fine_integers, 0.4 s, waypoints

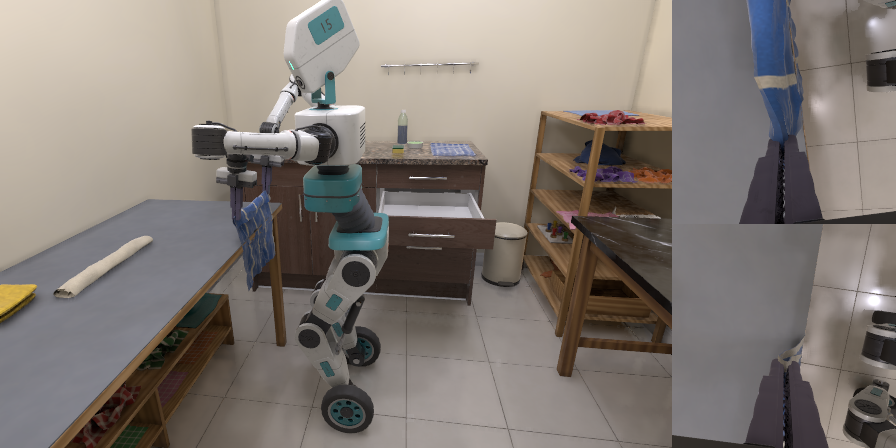R 368 -170 886, 13 0 -99, -99 0 -13, 3. L 367 153 886, 13 0 -99, -99 -1 -13, 3. Base. Camera -221 1416 1351, 17 -92 -35, -99 -17 -2
36838,-16978,88612,-21557,21490,-1432,286,36673,15299,88621,-21623,21496,-1337,299,0,0,0

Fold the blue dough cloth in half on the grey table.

43340,-16958,87260,-21270,21204,-1932,542,43100,15378,87238,-21306,21180,-1985,570,22,0,0
